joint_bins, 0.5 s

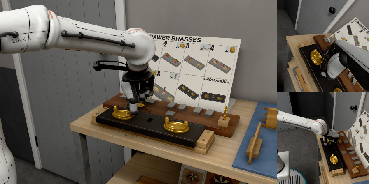R joints 13 -5 112 18 59 -77, 564 -2 60, 0 0 -100, 85 53 0, 0, tips 21 52 155, 28 79 157, 9 63 102, -14 58 91, -31 57 82. Torso joints 308. Base. Camera -158 -458 471, 80 47 -37, 50 -87 -3

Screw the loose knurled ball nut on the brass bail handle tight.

128 128 128 128 128 128 10 129 119 130 127 135 130 128 128 128 128 128 128 128 128 128 128 128 128 128
